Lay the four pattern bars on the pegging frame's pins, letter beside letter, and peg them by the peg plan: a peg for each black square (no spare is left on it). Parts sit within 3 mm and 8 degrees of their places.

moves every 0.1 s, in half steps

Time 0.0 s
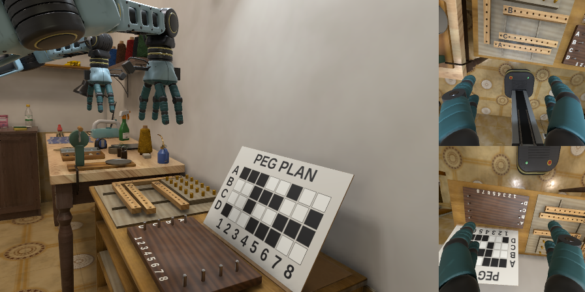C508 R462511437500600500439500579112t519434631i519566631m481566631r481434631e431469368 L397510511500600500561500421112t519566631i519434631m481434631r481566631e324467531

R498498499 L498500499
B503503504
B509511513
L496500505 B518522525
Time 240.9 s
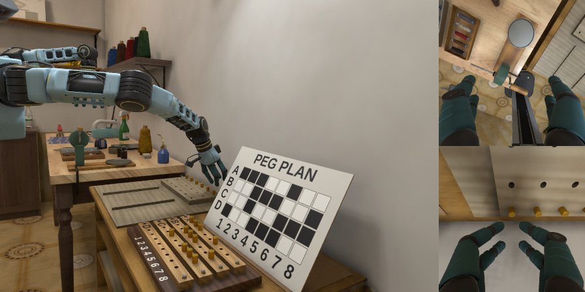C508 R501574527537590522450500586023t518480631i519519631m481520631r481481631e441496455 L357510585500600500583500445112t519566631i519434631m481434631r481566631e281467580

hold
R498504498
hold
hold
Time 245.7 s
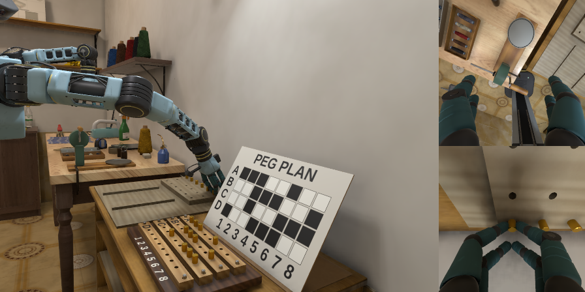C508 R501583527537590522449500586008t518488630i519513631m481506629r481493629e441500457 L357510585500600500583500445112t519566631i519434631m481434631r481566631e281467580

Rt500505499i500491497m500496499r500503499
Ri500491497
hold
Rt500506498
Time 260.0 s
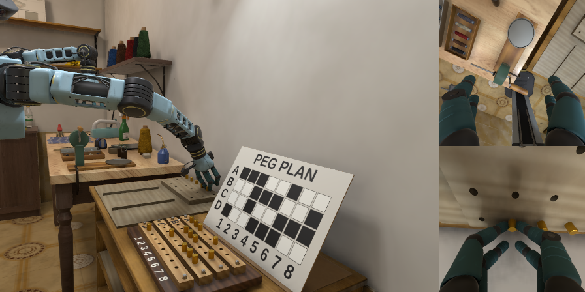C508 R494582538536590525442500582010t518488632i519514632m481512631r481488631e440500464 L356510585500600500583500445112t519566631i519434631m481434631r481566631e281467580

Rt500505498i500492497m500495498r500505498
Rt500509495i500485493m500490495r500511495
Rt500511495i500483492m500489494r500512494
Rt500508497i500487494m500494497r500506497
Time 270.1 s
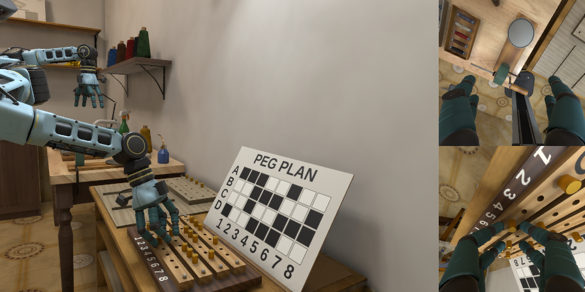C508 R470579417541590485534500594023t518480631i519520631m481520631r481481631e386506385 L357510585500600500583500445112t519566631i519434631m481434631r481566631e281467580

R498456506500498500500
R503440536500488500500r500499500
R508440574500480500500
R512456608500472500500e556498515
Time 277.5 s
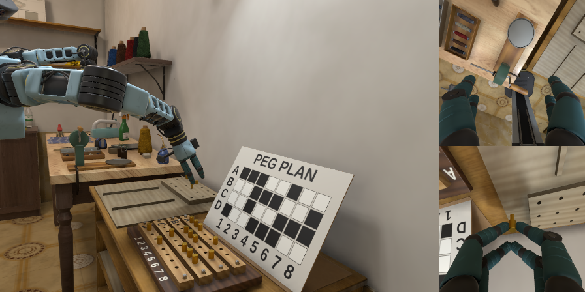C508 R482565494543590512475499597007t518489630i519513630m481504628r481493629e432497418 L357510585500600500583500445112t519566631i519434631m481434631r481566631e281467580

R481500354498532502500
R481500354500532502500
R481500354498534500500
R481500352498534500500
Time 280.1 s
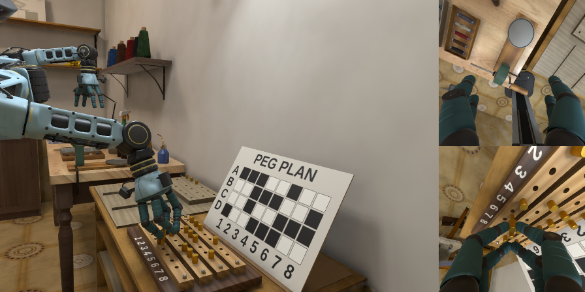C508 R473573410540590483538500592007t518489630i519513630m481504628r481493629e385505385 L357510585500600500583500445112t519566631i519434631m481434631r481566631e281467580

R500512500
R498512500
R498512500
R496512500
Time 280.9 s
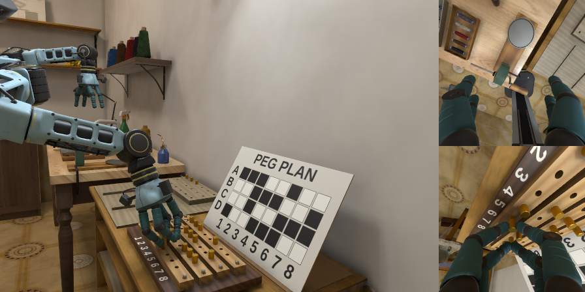C508 R473578410540590483538500592007t518489630i519513630m481504628r481493629e386506385 L357510585500600500583500445112t519566631i519434631m481434631r481566631e281467580

R496512500
R498510500t500505498i500491496m500494497r500506497
Rt500501500i500501500m500499500r500499500
Rt500498500i500502500m500502500r500498500
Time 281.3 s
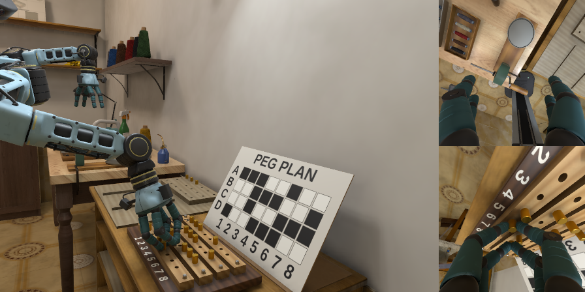C508 R473580410540590484538500592008t518489630i519513630m481505629r481492629e386507386 L357510585500600500583500445112t519566631i519434631m481434631r481566631e281467580

Rt500496500i500504500m500504500r500496500
Rt500493500i500506500m500510501r500493501
Rt500492500i500508500m500511501r500492501
Rt500492501i500508501m500510502r500493502
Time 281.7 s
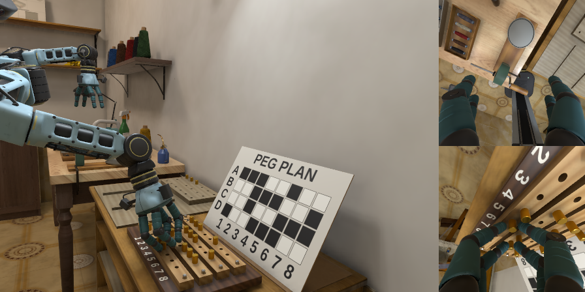C508 R473580410540590484538500592019t518483630i519519630m481512629r481486630e386507386 L357510585500600500583500445112t519566631i519434631m481434631r481566631e281467580

Rt500494501i500507501r500495502
Rt500499500i500499500m500504501r500497501
Rt500502500i500497500
Ri500496500
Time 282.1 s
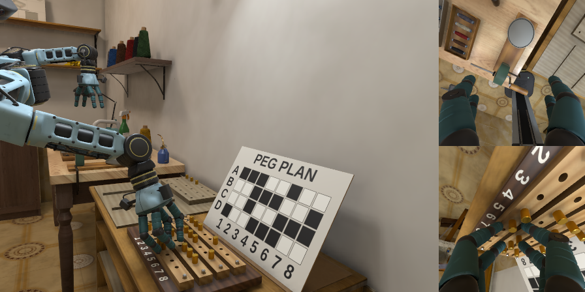C508 R473580410540590484538500592025t518480631i519521631m481519631r481481631e386507386 L357510585500600500583500445112t519566631i519434631m481434631r481566631e281467580

Rr500499500
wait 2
R496478500
R496458506500498500500
R499442534500490500500
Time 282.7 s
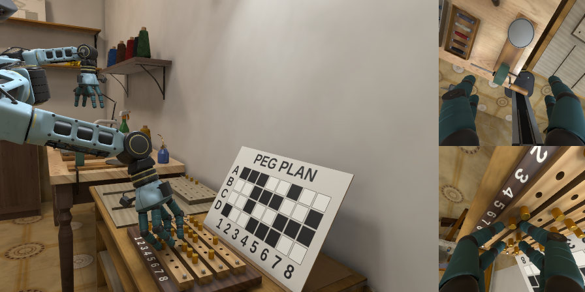C508 R473577410540590484538500592023t518480631i519520631m481519631r481481631e386506385 L357510585500600500583500445112t519566631i519434631m481434631r481566631e281467580

R501440568500480500500e516490502
R504454604500474500500e538500509
R507472626500470500500
R507488636500468500500
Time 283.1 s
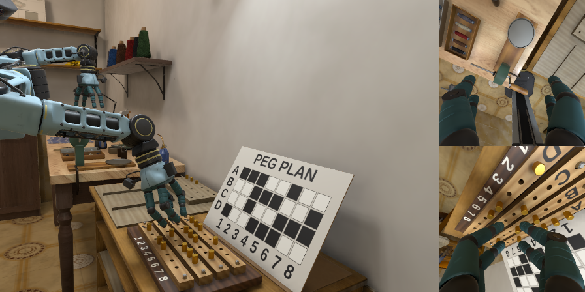C508 R474569425542590489526500597023t518480631i519520631m481519631r481481631e391505386 L356510585500600500583500445112t519566631i519434631m481434631r481566631e281467580

R507494640500468500500
R505496640500468500500
R505498640500470500500e589502544
R505498640502468500500
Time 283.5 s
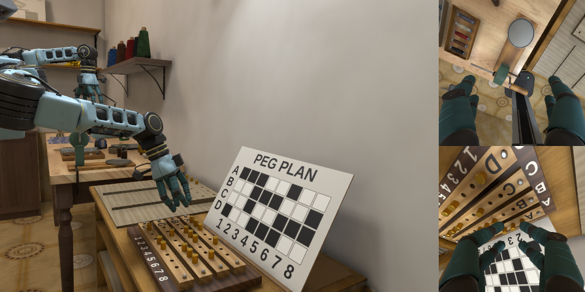C508 R475569448543590496509501600023t518480631i519520631m481519631r481481631e405504392 L357510585500600500583500445112t519566631i519434631m481434631r481566631e281467580

R505498642502468498500
R505496640502468498500
R505498640502468500500
R505496640502468500500
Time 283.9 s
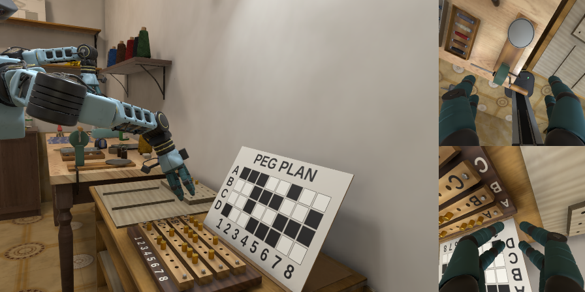C508 R477569472544590504490501600023t518480631i519520631m481519631r481481631e420502403 L357510585500600500583500445112t519566631i519434631m481434631r481566631e281467580

R505498640502468500500
R505498640502468500500
R505498640502468500500
R505496640502468500500
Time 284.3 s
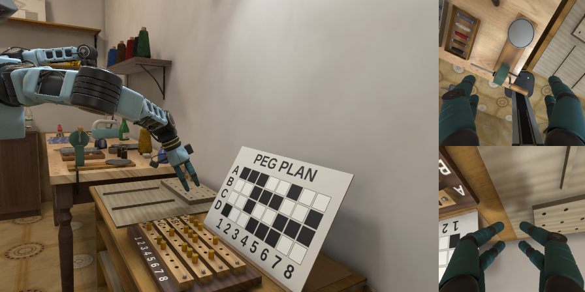C508 R478569496542590511473500596023t518480631i519520631m481519631r481481631e433497419 L357510585500600500583500445112t519566631i519434631m481434631r481566631e281467580

R507496642502468500500
R507496642502470500500
R505498642502468500500
R505496640502468498500
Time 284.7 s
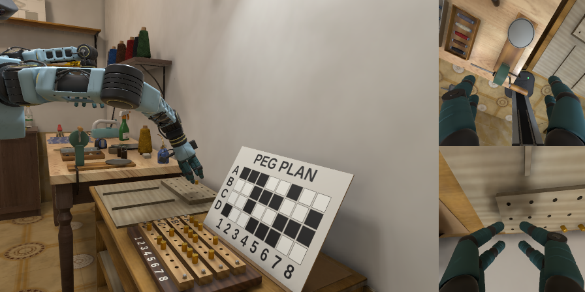C508 R479569519539590519456500590023t518480631i519520631m481519631r481481631e440494439 L357510585500600500583500445112t519566631i519434631m481434631r481566631e281467580

R505496640502468498500
R507496640502468498500
R507500640502470500500
R507508630502470500500e483516624
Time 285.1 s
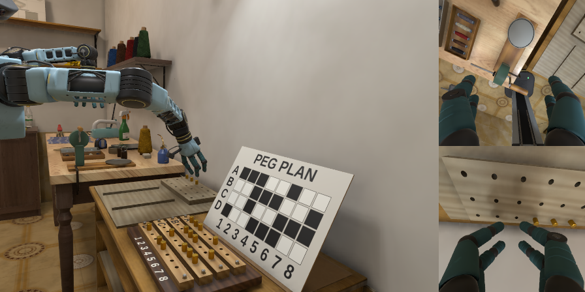C508 R481569543535590525441500580023t518480631i519520631m481519631r481481631e441494459 L357510585500600500583500445112t519566631i519434631m481434631r481566631e281467580

R504516616502474500500
R504522584502478498500
R501528552502486498500
R500526522502492498500
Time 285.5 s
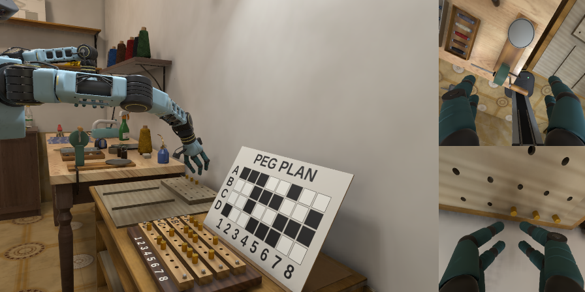C508 R481573559531590529431500572023t518480631i519520631m481519631r481481631e437498475 L356510585500600500583500445112t519566631i519434631m481434631r481566631e281467580

R500522506
R500514500
R500508498
hold
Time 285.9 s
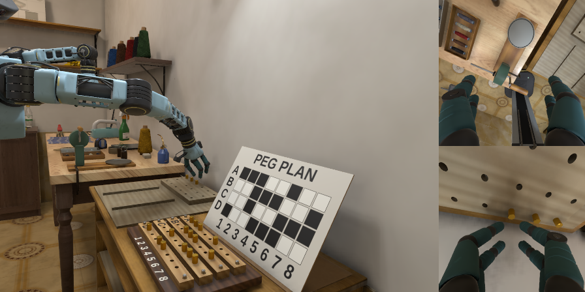C508 R482576560531590531429500571023t518480631i519520631m481519631r481481631e436500477 L356510585500600500583500445112t519566631i519434631m481434631r481566631e281467580

hold
hold
hold
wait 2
R496508498
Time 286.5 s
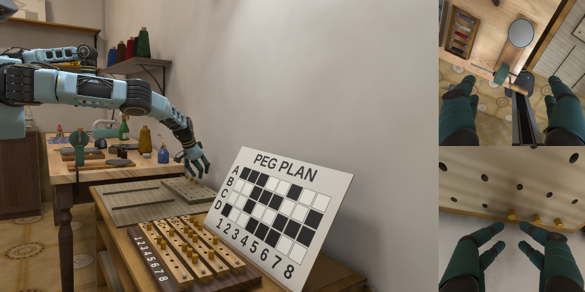C508 R482576560531590531429500571023t518480631i519520631m481519631r481481631e436500477 L356510585500600500583500445112t519566631i519434631m481434631r481566631e281467580

R496520496
R496526496
R498526496
R498520498
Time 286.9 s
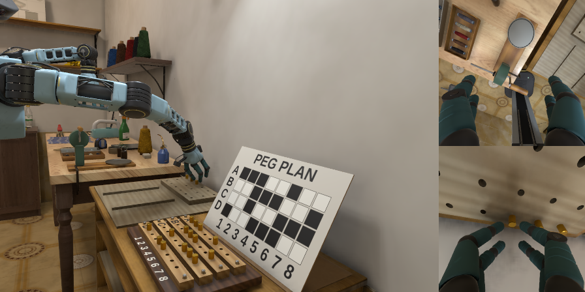C508 R482580560531590531429500571023t518480631i519520631m481519631r481481631e436502477 L357510585500600500583500445112t519566631i519434631m481434631r481566631e281467580

R498516498
hold
hold
hold
Rt500505500i500495500m500496500r500505500
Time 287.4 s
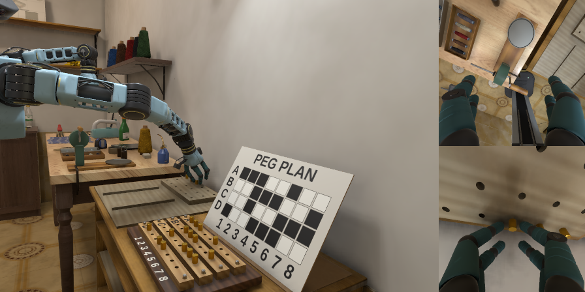C508 R482582560531590531430500571023t518480631i519520631m481519631r481481631e435503478 L356510585500600500583500445112t519566631i519434631m481434631r481566631e281467580

hold
Rt500505500i500495500r500505500
Rt500505500i500495500m500496500r500505500
Rt500505500i500495500m500496500r500505500
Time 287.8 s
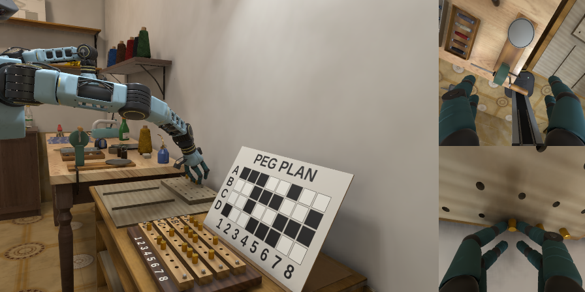C508 R482582560531590531429500571012t518486631i519515631m481515631r481486631e435503478 L356510585500600500583500445112t519566631i519434631m481434631r481566631e281467580

Ri500495500m500496500
Rt500501500i500499500m500498501r500501500
Rt500505497i500492496m500494497r500506497
Rt500510496i500485493m500488495r500513494
